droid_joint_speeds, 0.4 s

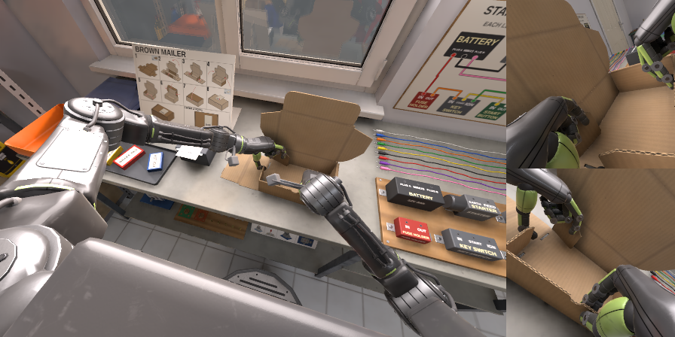R joints 27 17 -52 121 1 -104 57, 404 -51 61, -1 -1 -100, 100 -6 -1, 0, tips 16 40 124, 24 52 126, 7 52 124, -10 42 56, -22 42 51. L joints 77 40 -116 83 17 17 73, 520 67 38, 5 -48 -88, -56 71 -42, 42, tips 15 -8 117, 15 -85 118, 6 -44 74, -10 -40 66, -21 -39 60. Torso joints 396. Base. Head 16 54. Camera 92 21 594, 56 16 -81, 28 -96 0

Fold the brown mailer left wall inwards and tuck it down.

[0.00, 0.00, 0.00, 0.00, 0.00, 0.00, 0.00, 1.00, 0.000, 0.000, 0.000, 0.000, 0.000, 0.000, 0.000, 0.000, 0.000, 0.000, 0.000, 0.000, 0.000, 0.000, 0.000, -0.01, -0.15, 0.03, -0.20, 0.04, -0.01, 0.04, 0.56, 0.000, 0.000, 0.000, 0.000, 0.000, 0.000, 0.000, 0.000, 0.000, 0.000, 0.000, 0.000, 0.000, 0.000, 0.000, 0.000, 0.000, 0.000, 0.000, 0.00, 0.00]
